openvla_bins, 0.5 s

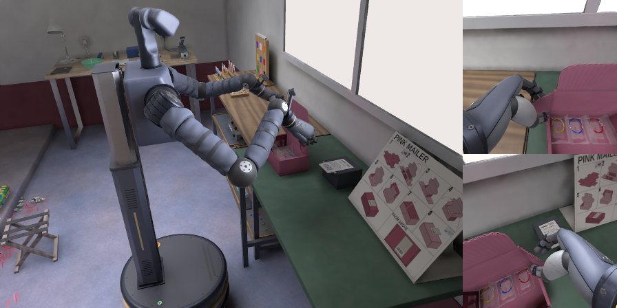R 296 -65 1452, 14 40 90, 90 33 -29, 28, tips 15 26 125, 24 68 125, 6 69 125, -10 41 65, -21 39 60. L 239 -187 1685, 33 94 -2, -83 28 -47, 28, tips 15 -25 125, 24 -68 126, 6 -69 125, -10 -40 66, -22 -39 59. Base. Camera 1601, -6 -88 -47

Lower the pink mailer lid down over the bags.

128 127 129 125 125 141 47 128 133 128 128 124 128 128 124 128 128 127 128 128 128 128 128 127 130 127 125 140 47 128 123 128 128 133 128 127 132 128 128 128 128 128 128 128 128 128 128
